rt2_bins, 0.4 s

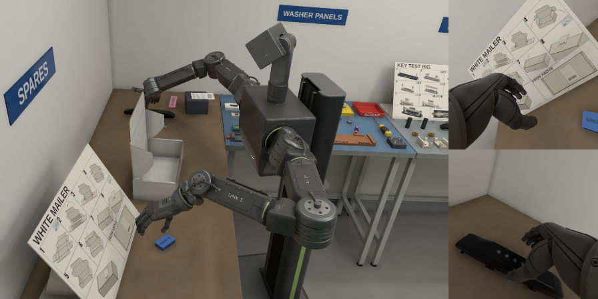R 420 -660 856, 18 -24 -96, -32 -93 17, 63, tips 12 2 105, 17 78 105, 3 78 105, -11 77 102, -23 78 91. L 474 295 938, 21 -1 -98, -98 7 -21, 45, tips 13 -11 104, 18 -68 105, 3 -68 106, -11 -68 102, -23 -71 91. Base. Camera 540 1155 1709, -24 -83 -51, -97 23 8

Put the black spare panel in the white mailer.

0 124 129 102 129 130 133 54 128 128 128 128 128 128 128 128 128 128 128 128 128 128 128 128 128 128 128 128 128 111 128 128 128 128 128 128 128 128 128 128 128 128 128 128 128 128 128 128
